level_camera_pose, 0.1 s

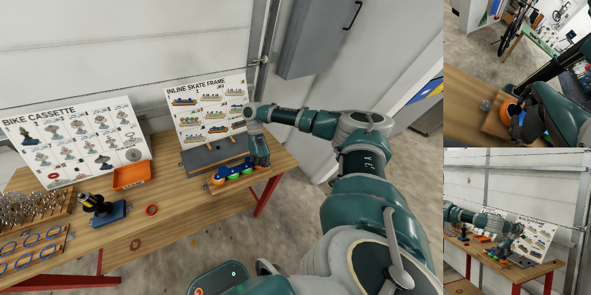R 163 528 392, 0 100 0, 26 0 -97, 12, tips 17 27 107, 17 66 107, 7 44 74, -10 40 66, -22 39 59. Base. Head -23 48. Camera 578, 0 74 67, 100 0 0
R541632348500600500526500403012t500500500i500500500m500500500r500500500l500500500 B500500500 E500500

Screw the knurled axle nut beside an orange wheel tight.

R541632348501600500524500403007t500504500i500495500r500500499 E501500
